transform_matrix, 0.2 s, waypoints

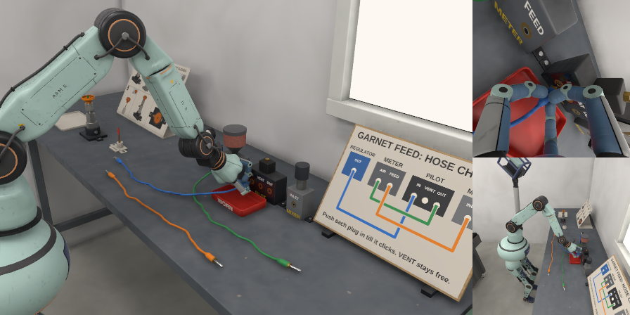R 616 -53 893, 71 7 -70, 43 -83 35, 7, tips 0 -15 132, 4 2 126, -14 6 132. Base. Camera -89 -1036 1533, 51 75 -42, 83 -56 0
matrix: 0.558 0.432 0.708 0.616 0.551 -0.831 0.073 -0.053 0.621 0.349 -0.702 0.893; gripper: 0.007; thumb: 0.000 -0.015 0.132; index: 0.004 0.002 0.126; middle: -0.014 0.006 0.132
base: 0.000 0.000 0.000

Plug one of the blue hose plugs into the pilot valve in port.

matrix: 0.550 0.428 0.717 0.618 0.549 -0.832 0.075 -0.053 0.629 0.353 -0.693 0.893; gripper: 0.000; thumb: 0.000 -0.013 0.131; index: 0.004 0.001 0.127; middle: -0.011 0.004 0.130
